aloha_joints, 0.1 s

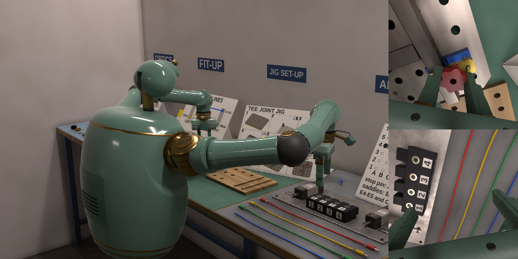R joints 127 69 -108 96 -121 119 -131, 480 -425 172, 0 -1 -100, -89 -45 0, 110. L joints 122 45 -117 84 135 -96 116, 564 307 114, 0 0 -100, 79 -61 0, 32. Torso joints 271. Base. Camera -697 -1320 707, 58 78 -25, 80 -60 -4
[2.121, 0.786, -2.046, 1.470, 2.359, -1.673, 2.017, 0.29, 2.220, 1.207, -1.883, 1.680, -2.105, 2.078, -2.286, 1.00, 0.271, 0.000, 0.000, 0.000]

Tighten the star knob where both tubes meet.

[2.050, 0.811, -1.931, 1.474, 2.329, -1.749, 1.551, 0.00, 2.220, 1.208, -1.883, 1.681, -2.105, 2.079, -2.286, 1.00, 0.271, 0.000, 0.000, 0.000]
